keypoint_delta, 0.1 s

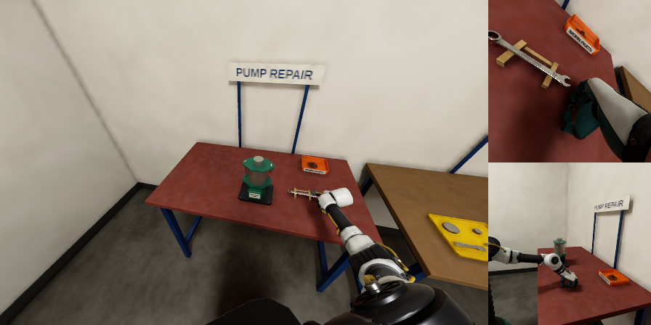R 429 737 549, 1 100 -1, 33 0 94, 11, tips 17 28 106, 18 66 107, 7 43 74, -10 40 66, -22 39 60. Base. Camera 733, 0 62 78, 100 0 0

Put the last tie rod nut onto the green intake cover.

R501501499501500504498500496t500500500i500499500m500500500r500500500l500500500 B500500500
